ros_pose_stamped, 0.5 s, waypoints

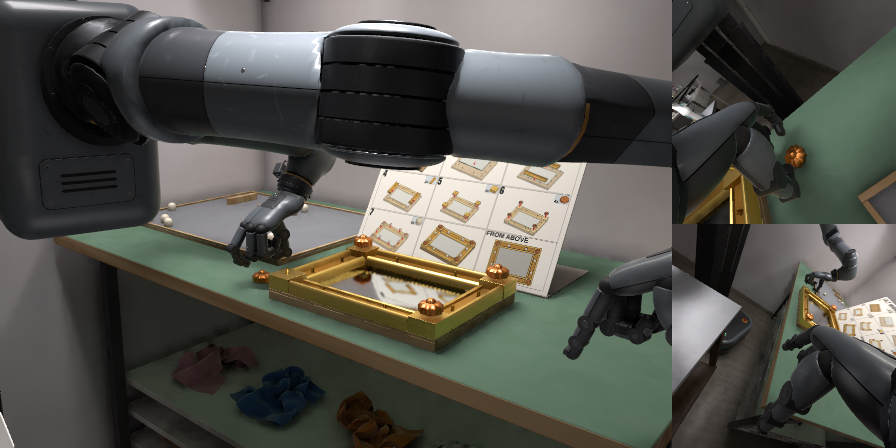R 456 -526 103, -1 1 -100, -10 100 1, 71, tips 17 -13 122, 29 105 124, 6 43 75, -13 40 67. L 393 146 31, -1 0 -100, 98 20 -1, 27, tips 17 -17 108, 27 -76 109, 6 -44 74, -13 -40 66. Base. Camera -112 -860 393, 53 81 -25, 84 -55 1
right_pose: {position: {x: 0.4561, y: -0.5258, z: 0.1034}, orientation: {x: 0.048, y: -0.999, z: -0.004, w: 0.007}}
right_gripper: {position: 0.0705}
right_thumb: {thumb_x: 0.0170, thumb_y: -0.0128, thumb_z: 0.1219}
right_index: {index_x: 0.0290, index_y: 0.1051, index_z: 0.1238}
right_middle: {middle_x: 0.0056, middle_y: 0.0434, middle_z: 0.0751}
right_ring: {ring_x: -0.0131, ring_y: 0.0399, ring_z: 0.0667}
left_pose: {position: {x: 0.3927, y: 0.1463, z: 0.0314}, orientation: {x: -0.632, y: -0.775, z: 0.003, w: 0.002}}
left_gripper: {position: 0.0269}
left_thumb: {thumb_x: 0.0174, thumb_y: -0.0167, thumb_z: 0.1075}
left_index: {index_x: 0.0267, index_y: -0.0760, index_z: 0.1086}
left_middle: {middle_x: 0.0056, middle_y: -0.0442, middle_z: 0.0744}
left_ring: {ring_x: -0.0131, ring_y: -0.0401, ring_z: 0.0664}
base: {forward: 0.0000, left: 0.0000, turn_left: 0.000}

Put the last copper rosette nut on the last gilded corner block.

right_pose: {position: {x: 0.4561, y: -0.5256, z: 0.1036}, orientation: {x: 0.048, y: -0.999, z: -0.004, w: 0.007}}
right_gripper: {position: 0.0699}
right_thumb: {thumb_x: 0.0171, thumb_y: -0.0125, thumb_z: 0.1221}
right_index: {index_x: 0.0288, index_y: 0.1048, index_z: 0.1238}
right_middle: {middle_x: 0.0056, middle_y: 0.0434, middle_z: 0.0750}
right_ring: {ring_x: -0.0131, ring_y: 0.0399, ring_z: 0.0666}
left_pose: {position: {x: 0.3922, y: 0.1450, z: 0.0003}, orientation: {x: -0.632, y: -0.775, z: 0.003, w: 0.002}}
left_gripper: {position: 0.0268}
left_thumb: {thumb_x: 0.0175, thumb_y: -0.0167, thumb_z: 0.1075}
left_index: {index_x: 0.0266, index_y: -0.0761, index_z: 0.1086}
left_middle: {middle_x: 0.0056, middle_y: -0.0442, middle_z: 0.0746}
left_ring: {ring_x: -0.0133, ring_y: -0.0403, ring_z: 0.0663}
base: {forward: 0.0000, left: 0.0001, turn_left: 0.000}
